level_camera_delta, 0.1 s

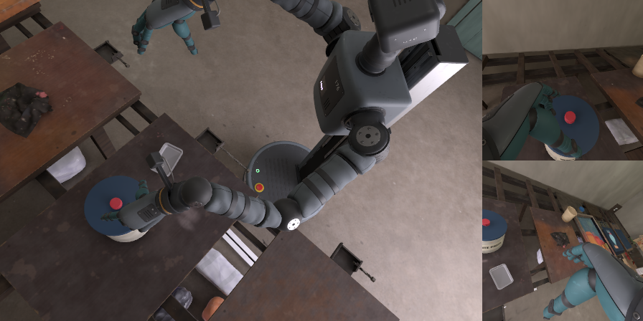R -85 562 499, 0 100 0, -100 0 -7, 96, tips 15 -12 123, 21 106 124, 4 106 125, -13 107 122, -28 104 102. L -172 749 194, -48 76 43, 66 -2 75, 72, tips 15 12 123, 15 -106 124, 6 -44 74, -10 -40 66, -21 -39 60. Camera 1665, 13 91 38, 99 -15 0

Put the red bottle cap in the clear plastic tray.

R500500500500500500500 L495499506498500501499t500500500i500500500m500500500r500500500l500500500
